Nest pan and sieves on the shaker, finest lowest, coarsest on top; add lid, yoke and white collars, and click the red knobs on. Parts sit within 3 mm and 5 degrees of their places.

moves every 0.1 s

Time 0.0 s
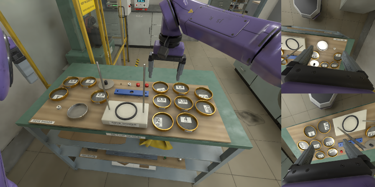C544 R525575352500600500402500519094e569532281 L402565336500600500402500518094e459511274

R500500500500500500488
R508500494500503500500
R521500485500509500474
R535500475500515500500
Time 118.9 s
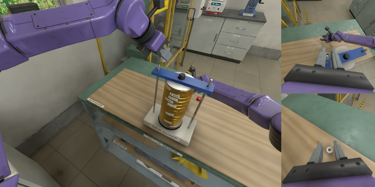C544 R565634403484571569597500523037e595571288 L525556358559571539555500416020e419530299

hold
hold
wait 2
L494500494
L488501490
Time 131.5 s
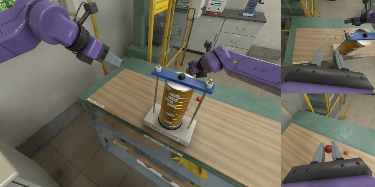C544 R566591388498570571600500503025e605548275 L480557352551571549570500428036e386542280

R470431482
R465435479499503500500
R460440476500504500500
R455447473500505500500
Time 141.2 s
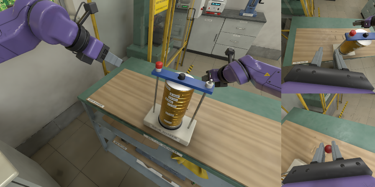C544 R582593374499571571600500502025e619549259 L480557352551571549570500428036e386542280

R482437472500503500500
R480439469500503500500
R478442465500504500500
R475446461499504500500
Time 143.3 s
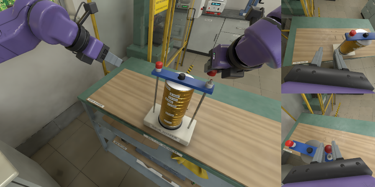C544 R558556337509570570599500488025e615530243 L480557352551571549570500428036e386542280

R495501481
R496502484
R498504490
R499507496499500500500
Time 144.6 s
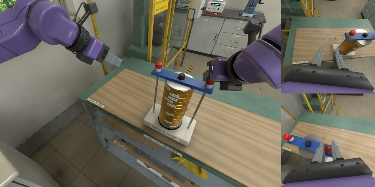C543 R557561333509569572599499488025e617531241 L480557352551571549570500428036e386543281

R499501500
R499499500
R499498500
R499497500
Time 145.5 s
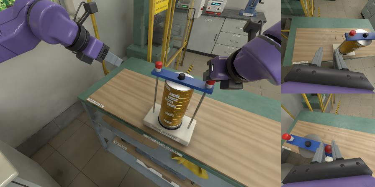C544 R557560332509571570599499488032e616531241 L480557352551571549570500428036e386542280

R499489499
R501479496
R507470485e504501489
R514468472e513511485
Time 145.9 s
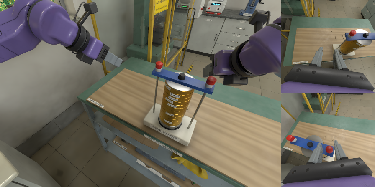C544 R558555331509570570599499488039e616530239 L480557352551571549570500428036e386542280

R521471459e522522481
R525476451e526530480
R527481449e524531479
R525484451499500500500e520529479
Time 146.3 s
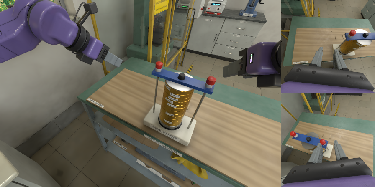C544 R564547318509570571599500488039e623538233 L480557352551571549570500428036e386542280

R520488460e515523483
R514492470e510516488
R509495482
hold
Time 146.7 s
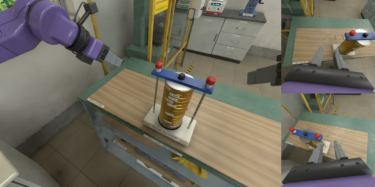C544 R569543307508570571599500488039e627544228 L480557352551571549570500428036e386542280

hold
hold
hold
hold
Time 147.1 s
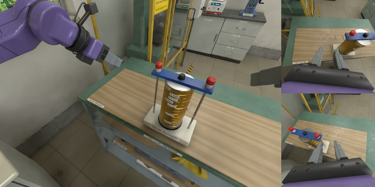C544 R570543306509571570599500488039e627545228 L480557352551571549570500428036e386543280

hold
hold
hold
hold
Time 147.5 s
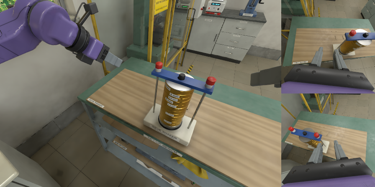C544 R570543306509571570599500488039e627545228 L480557352551571549570500428036e386543280

done
